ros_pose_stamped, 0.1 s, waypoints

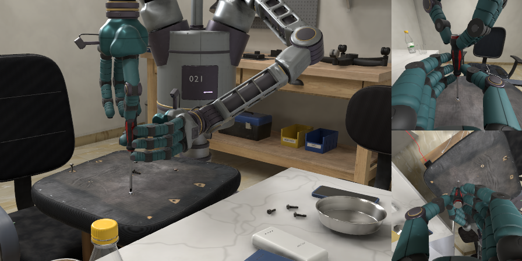R 843 -257 208, 1 1 -100, -95 -30 -1, 37, tips 0 -34 232, 37 31 235, 0 31 235, -37 31 234. L 827 -239 114, 74 -67 -1, -67 -74 0, 18, tips 0 26 232, 37 -26 235, 0 -21 235, -37 -14 234. Camera 2074 -178 461, -97 8 -25, 8 100 1
right_pose: {position: {x: 0.8434, y: -0.2574, z: 0.2083}, orientation: {x: -0.807, y: 0.590, z: 0.002, w: 0.007}}
right_gripper: {position: 0.0366}
right_thumb: {thumb_x: 0.0000, thumb_y: -0.0336, thumb_z: 0.2316}
right_index: {index_x: 0.0368, index_y: 0.0309, index_z: 0.2346}
right_middle: {middle_x: 0.0000, middle_y: 0.0313, middle_z: 0.2347}
right_ring: {ring_x: -0.0368, ring_y: 0.0311, ring_z: 0.2343}
left_pose: {position: {x: 0.8271, y: -0.2386, z: 0.1138}, orientation: {x: 0.662, y: -0.254, z: 0.658, w: 0.251}}
left_gripper: {position: 0.0179}
left_thumb: {thumb_x: 0.0000, thumb_y: 0.0255, thumb_z: 0.2317}
left_index: {index_x: 0.0368, index_y: -0.0264, index_z: 0.2347}
left_middle: {middle_x: 0.0000, middle_y: -0.0207, middle_z: 0.2347}
left_ring: {ring_x: -0.0368, ring_y: -0.0143, ring_z: 0.2344}

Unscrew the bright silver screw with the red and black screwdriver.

right_pose: {position: {x: 0.8410, y: -0.2588, z: 0.2073}, orientation: {x: -0.744, y: 0.668, z: -0.002, w: 0.002}}
right_gripper: {position: 0.0365}
right_thumb: {thumb_x: 0.0000, thumb_y: -0.0342, thumb_z: 0.2316}
right_index: {index_x: 0.0369, index_y: 0.0312, index_z: 0.2348}
right_middle: {middle_x: 0.0000, middle_y: 0.0312, middle_z: 0.2348}
right_ring: {ring_x: -0.0369, ring_y: 0.0313, ring_z: 0.2342}
left_pose: {position: {x: 0.8275, y: -0.2385, z: 0.1136}, orientation: {x: 0.664, y: -0.253, z: 0.658, w: 0.250}}
left_gripper: {position: 0.0024}
left_thumb: {thumb_x: 0.0000, thumb_y: 0.0215, thumb_z: 0.2303}
left_index: {index_x: 0.0369, index_y: -0.0241, index_z: 0.2340}
left_middle: {middle_x: 0.0000, middle_y: -0.0187, middle_z: 0.2347}
left_ring: {ring_x: -0.0369, ring_y: -0.0123, ring_z: 0.2338}
